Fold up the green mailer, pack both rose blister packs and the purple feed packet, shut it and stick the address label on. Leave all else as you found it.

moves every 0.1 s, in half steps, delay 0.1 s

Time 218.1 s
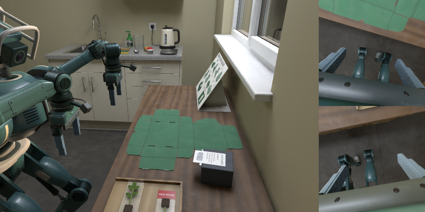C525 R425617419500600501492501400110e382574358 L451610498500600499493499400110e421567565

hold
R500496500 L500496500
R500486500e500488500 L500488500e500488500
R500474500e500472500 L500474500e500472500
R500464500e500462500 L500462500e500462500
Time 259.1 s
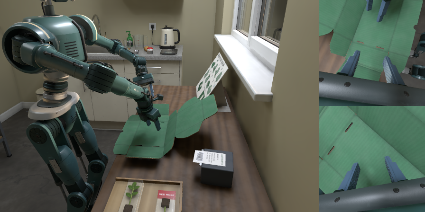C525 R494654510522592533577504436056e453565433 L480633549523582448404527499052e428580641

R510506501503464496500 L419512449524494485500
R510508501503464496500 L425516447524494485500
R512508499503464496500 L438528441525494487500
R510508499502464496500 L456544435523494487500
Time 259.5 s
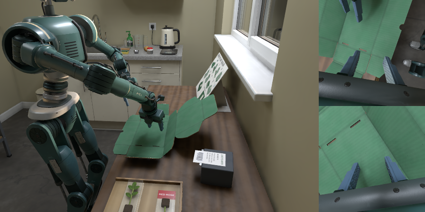C525 R496655510516591539590504456056e452566433 L464636539533587463407535501052e429591633

R510508499502464496500 L473560431521496489500
R510508499503464494500 L490570431517498492500
R506518497503474496500 L500554450511500495500
R502528498e499518512 L499524478
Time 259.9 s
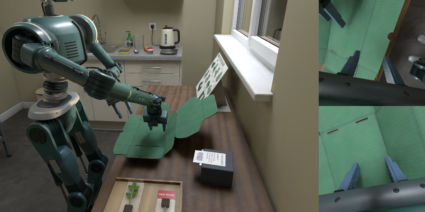C525 R498657509507589544598501481056e451571434 L458648525540589477409542504052e430609612

R500524500 L500504496
R500512502
R500512500498500500500
hold
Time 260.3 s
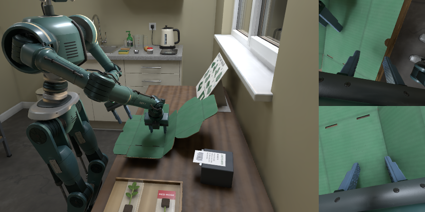C525 R498660509506589546599500486056e451573436 L457651522541589479410543505052e430611608

hold
hold
R500514500 L504526500
R500516502 L506548499500498500500
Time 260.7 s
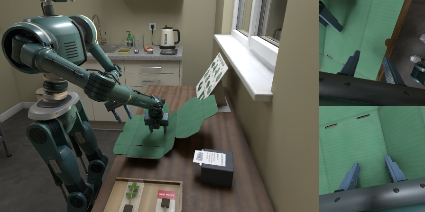C525 R498660509506589545599500486056e451573436 L458652522541589479410543505052e430611608

L510550499
L514536496498500500500
L518510498496500500500
L518482500492500501490
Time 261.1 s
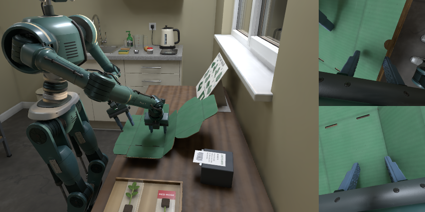C525 R498660509506589545599500486056e451573436 L460661522541589479410543504053e429611608

L522458499487500506500
L530444498483500510487
L540442495483502512500
L548448494484504514491
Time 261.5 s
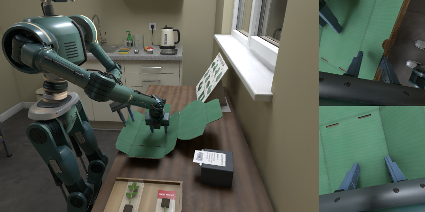C525 R499660509506589545599500486056e451574436 L463652521535589470407537501039e431609611

L558460493482504514500
L564470492479502511500
L566488492483502506500
L570502493488500501500
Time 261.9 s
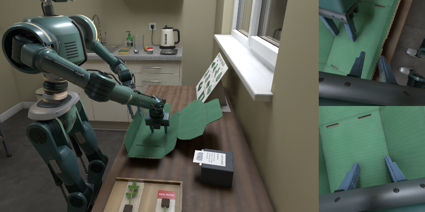C525 R499660509506589545599500486056e451574436 L476645519525586456404527499031e438602614

L566518494494500499500
L560530495
L540530497
L518518500
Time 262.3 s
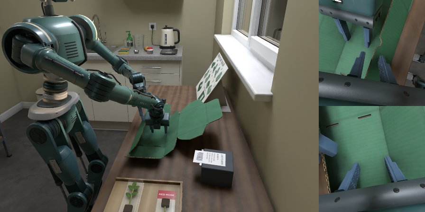C525 R499660509506589545599500486056e451574436 L486649518525585453404527499030e440602612

L484492504
L459474507
L439468510506498499500
L433470508510498499500e490498513
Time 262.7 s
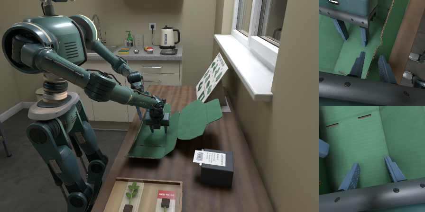C525 R499660509506589545599500486055e451574436 L479645519525586455404528499030e439602614

L434466508510500499500e497498506
L440462507510500499500e500500502
L462476505508500499500
L488490501
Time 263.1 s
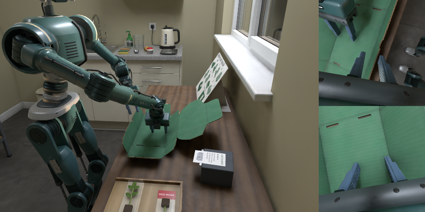C525 R499660509506589545599500486055e451574436 L467638521527588461404529500030e438602615

hold
hold
R494516499 L501502540505504507470
R498516498 L502502580510508515500
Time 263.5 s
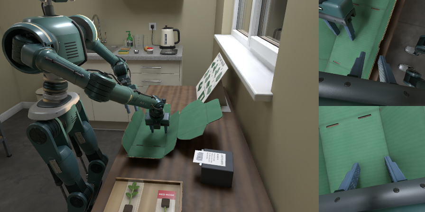C525 R499660509506589546599500486055e451574436 L467638524524589462404527502030e438600617

L504502598510508517500
L500504597512508517500
L492510596514506514500
L485520591514504512500
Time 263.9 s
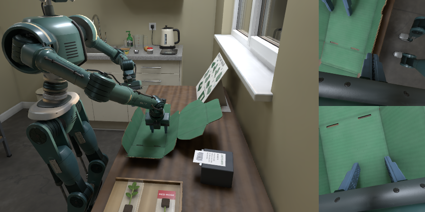C525 R499660509506589546599500486056e451574436 L467639545512594469402515509000e434588632

L488540570509502509500
L500560546506500503500
L523568521503500496500
L547560502499500492500
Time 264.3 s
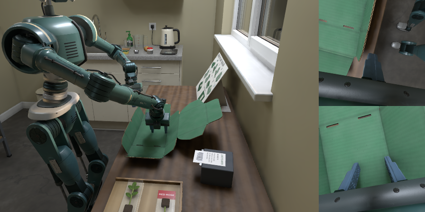C525 R499660509506589546599500486056e451574436 L466648556509596474401512510000e430585637

L566534492496500498500
L573510487495500505500
L572504475495502511500
L563504458494502515500
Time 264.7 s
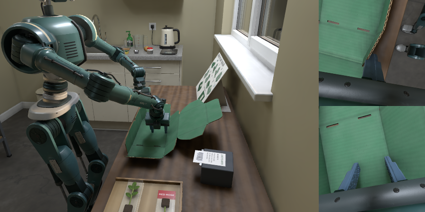C525 R499660509506589546599500486056e451574436 L479652554509595470401513510000e433588633

L547500438492504515500
L529498426492504513500
L507506423493504511500
L485516425495502509500
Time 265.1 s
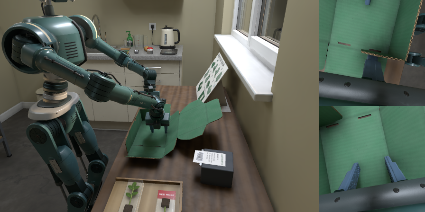C525 R499660509506589546599500486056e451574436 L487653538496593464401501513000e445595617

L462524436
L450526452498500500500
L460518473
L485506494
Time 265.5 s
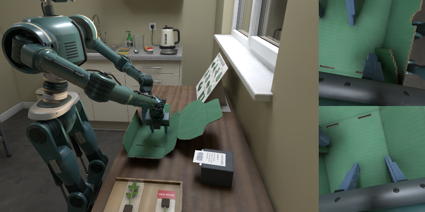C525 R499660509506589546599500486056e451574436 L479658527495593463401500514000e444600612

L519476524
L542448549502500500500
L541434570503498496500
L526438579507496491500
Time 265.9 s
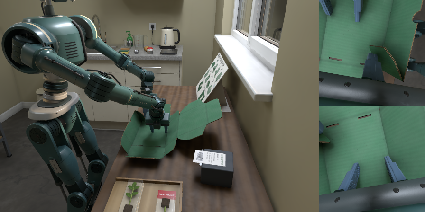C525 R499660509506589546599500486056e451574436 L484648536497593464401502513000e444594618

L534448578512496486500
L555462570520496483500
L583478550524496483500
L605492532522496483500
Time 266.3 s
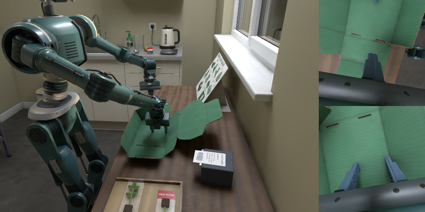C525 R499660509506589546599500486056e451574436 L493640550507596474401511511000e444588625

L611504517519498488500
L612512509517500490500
L611518503515500492500
L609522499511500493500
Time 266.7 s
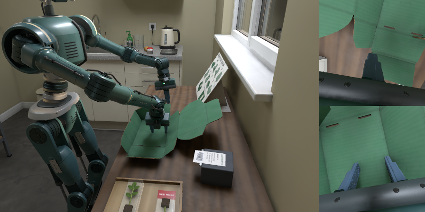C525 R499660509506589546599500486056e451574436 L517640554516598487402518512000e454586615

L598536492509500495500
L577550491507500495500
L529556486
L484552486498500498500
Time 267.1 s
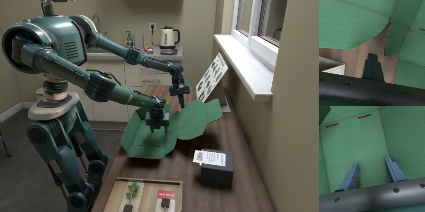C525 R499660509506589546599500486056e451574436 L535648552519598493403520513000e462585599

L451522478490500501500
L436486470484500504500e476508547
L421476461483500506500
R498516500 L410486455481502508500
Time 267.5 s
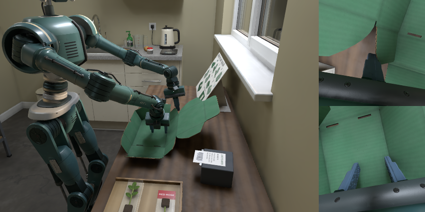C525 R499660509506589545599500486056e451574436 L523648548519597485403520510000e457588606

L414504452479502509500
L429508448477500507500
L450518434473500507500
L476526420473502507500
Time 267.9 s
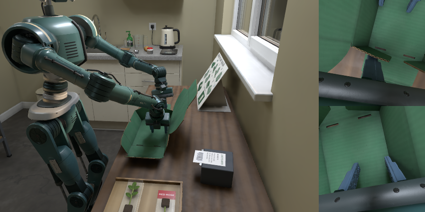C525 R499660509506589545599500486056e451574436 L507649536514594469402517508000e451593610

L505536423482502504500
L524540435
L523530461498500500500
L514516484
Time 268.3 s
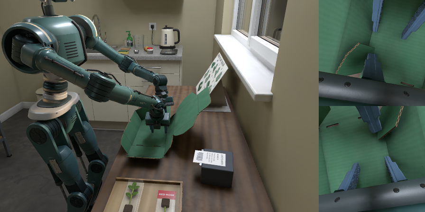C525 R499660509506589545599500486056e451574436 L509656523512591461402516507000e452597601

hold
hold
hold
hold
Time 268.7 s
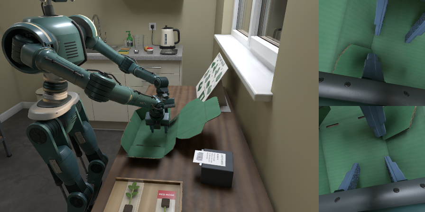C525 R499660509506589545599500486056e451574436 L510657523512591461402516507000e453598598

hold
L502504502
L502506502
hold
L502502500
hold
L500496504
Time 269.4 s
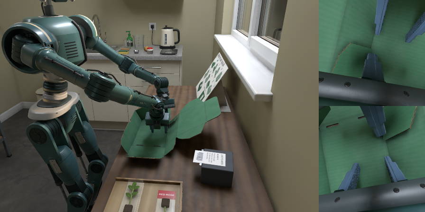C525 R499660509506589545599500486056e451574436 L510657523512591461402516507000e453598598

L497468527502500500500
L499440555506500499500
L511432571514500498500
R498510496 L521438574520500498540
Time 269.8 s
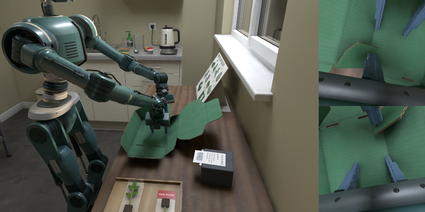C525 R499660509506589545599500486056e451574436 L510650529513592463402516507000e453595604

R492474483494504503500 L508440562517502506540
R484436468489510505500 L481442541510506517540
R481422464489520507500 L450448500501508522540
R478440464489530509500e502434469 L431460460493506523540
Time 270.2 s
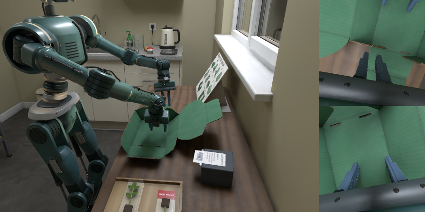C525 R498653506506591542598502483056e451568432 L510637542508596473401511511021e455588611

R482456470491534511500 L437478429494504517540
R482462472491536511500 L453494413497502508540
R482468472493536511500 L465514408498500502540
R480468472493536511500 L471532413500500500540
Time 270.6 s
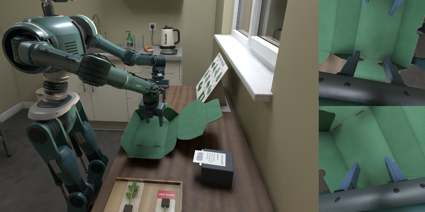C525 R493641498509594532589507456056e450554424 L496632526495595469401500514061e457590602

R478472472494536513500 L481562442500500500538e499522458
R475474473495538513460 L490588469
R471478473495538511460 L495602491
R467480476497536510460e485474478 L498598498
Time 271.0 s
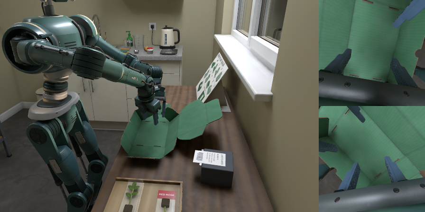C525 R489636493509596527575511435052e448549421 L493644515495595470401499514093e457594596

R463486476499536510460e483476476 L498574500
R459490475499538512466 L500548500
R455494475499536512500 L500520500
R453498478501536510500 L498514502
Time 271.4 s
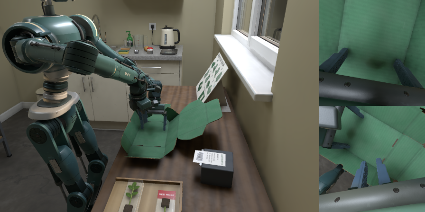C525 R479632486508597522550516415011e443544414 L493660515496595469401500514103e453599593

R455498477501538510500
R453498478501538510500
R453500478501536510500e472496471
R451502476501536510500e473496475
